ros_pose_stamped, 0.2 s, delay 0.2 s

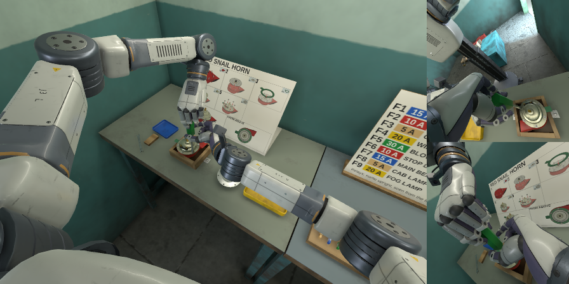R 534 295 165, -1 95 -31, 100 1 0, 22, tips 15 21 124, 15 73 126, 6 43 74, -10 40 66, -21 39 60. L 533 300 206, 0 0 -100, 99 16 0, 11, tips 15 -28 124, 15 -64 125, 6 -44 66, -9 -41 58, -21 -40 53. Base. Head 24 48. Camera 122 32 646, 61 27 -74, 41 -91 0
right_pose: {position: {x: 0.5337, y: 0.2954, z: 0.1647}, orientation: {x: -0.570, y: -0.574, z: -0.414, w: 0.417}}
right_gripper: {position: 0.0223}
right_thumb: {thumb_x: 0.0148, thumb_y: 0.0206, thumb_z: 0.1243}
right_index: {index_x: 0.0151, index_y: 0.0730, index_z: 0.1255}
right_middle: {middle_x: 0.0059, middle_y: 0.0429, middle_z: 0.0738}
right_ring: {ring_x: -0.0098, ring_y: 0.0399, ring_z: 0.0660}
right_little: {little_x: -0.0212, little_y: 0.0393, little_z: 0.0596}
left_pose: {position: {x: 0.5325, y: 0.2996, z: 0.2060}, orientation: {x: 0.647, y: 0.763, z: 0.002, w: 0.001}}
left_gripper: {position: 0.0111}
left_thumb: {thumb_x: 0.0151, thumb_y: -0.0278, thumb_z: 0.1241}
left_index: {index_x: 0.0151, index_y: -0.0638, index_z: 0.1252}
left_middle: {middle_x: 0.0063, middle_y: -0.0441, middle_z: 0.0655}
left_ring: {ring_x: -0.0095, ring_y: -0.0407, ring_z: 0.0577}
left_little: {little_x: -0.0213, little_y: -0.0404, little_z: 0.0525}
base: {forward: 0.0000, left: 0.0000, turn_left: 0.000}
head: {pan: 0.420, tilt: 0.838}

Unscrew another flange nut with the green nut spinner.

right_pose: {position: {x: 0.5337, y: 0.2956, z: 0.1647}, orientation: {x: -0.570, y: -0.574, z: -0.414, w: 0.417}}
right_thumb: {thumb_x: 0.0149, thumb_y: 0.0198, thumb_z: 0.1243}
right_index: {index_x: 0.0150, index_y: 0.0729, index_z: 0.1255}
right_middle: {middle_x: 0.0058, middle_y: 0.0435, middle_z: 0.0736}
right_ring: {ring_x: -0.0099, ring_y: 0.0397, ring_z: 0.0659}
right_little: {little_x: -0.0209, little_y: 0.0394, little_z: 0.0597}
left_pose: {position: {x: 0.5339, y: 0.2995, z: 0.2059}, orientation: {x: 0.274, y: 0.962, z: 0.000, w: 0.002}}
left_gripper: {position: 0.0000}
left_thumb: {thumb_x: 0.0162, thumb_y: -0.0405, thumb_z: 0.1207}
left_index: {index_x: 0.0175, index_y: -0.0516, index_z: 0.1219}
left_middle: {middle_x: 0.0063, middle_y: -0.0441, middle_z: 0.0627}
left_ring: {ring_x: -0.0105, ring_y: -0.0416, ring_z: 0.0569}
left_little: {little_x: -0.0213, little_y: -0.0413, little_z: 0.0507}
head: {pan: 0.418, tilt: 0.837}
